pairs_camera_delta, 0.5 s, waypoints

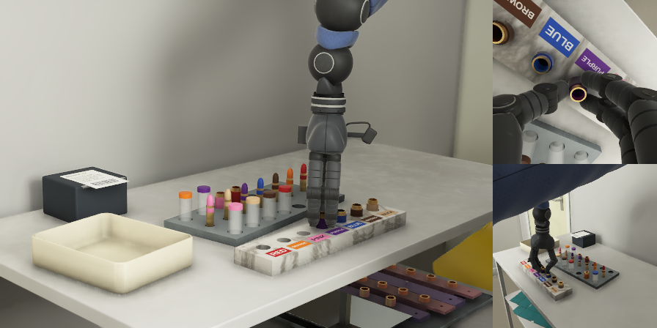R 134 86 1443, -3 99 16, -13 15 -98, 12, tips 0 -18 176, 15 16 177, -15 17 177. Camera 472, 2 -97 -24

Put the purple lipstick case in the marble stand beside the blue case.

position x=-1 y=+2 z=-4 grip=+18 thumb thumb_x=+0 thumb_y=-10 thumb_z=+0 index index_x=+0 index_y=+9 index_z=+1 middle middle_x=+0 middle_y=+8 middle_z=+1
